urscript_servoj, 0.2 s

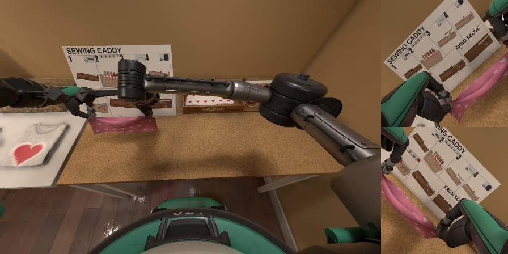R joints 81 7 -82 102 40 -92 78, 437 137 947, 0 0 -100, 98 21 0, 0, tips 16 34 124, 22 45 124, 7 45 125, -10 43 56, -22 42 51. L joints 54 98 -55 128 70 -48 34, 436 340 947, 0 0 -100, -99 13 0, 0, tips 17 -32 124, 24 -45 124, 7 -44 124, -11 -43 56, -22 -42 51. Torso joints 253. Base. Camera 126 -3 1294, 57 -2 -82, -4 -100 0
servoj([1.4195, 0.1176, -1.4334, 1.7825, 0.6922, -1.6008, 1.3588]) # right
rq_move(255) # right
set_thumb([0.016, 0.034, 0.124]) # right
set_index([0.022, 0.045, 0.124]) # right
set_middle([0.007, 0.045, 0.125]) # right
set_ring([-0.010, 0.043, 0.056]) # right
set_little([-0.022, 0.042, 0.051]) # right
servoj([0.9474, 1.7067, -0.9677, 2.2328, 1.2151, -0.8387, 0.5850]) # left
rq_move(255) # left
set_thumb([0.017, -0.032, 0.124]) # left
set_index([0.024, -0.045, 0.124]) # left
set_middle([0.007, -0.044, 0.124]) # left
set_ring([-0.011, -0.043, 0.056]) # left
set_little([-0.022, -0.042, 0.051]) # left
set_torso([0.253])
set_base([0.000, 0.000, 0.0000])

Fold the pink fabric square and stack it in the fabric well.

servoj([1.4096, 0.2123, -1.4146, 1.8627, 0.7034, -1.6016, 1.3359]) # right
set_thumb([0.017, 0.055, 0.117]) # right
set_index([0.020, 0.037, 0.120]) # right
set_middle([0.005, 0.037, 0.120]) # right
set_little([-0.021, 0.042, 0.051]) # right
servoj([0.9499, 1.6212, -0.9397, 2.2657, 1.1358, -0.9290, 0.6792]) # left
set_thumb([0.017, -0.052, 0.117]) # left
set_index([0.020, -0.038, 0.120]) # left
set_middle([0.005, -0.037, 0.120]) # left
set_base([0.000, 0.000, -0.0001])
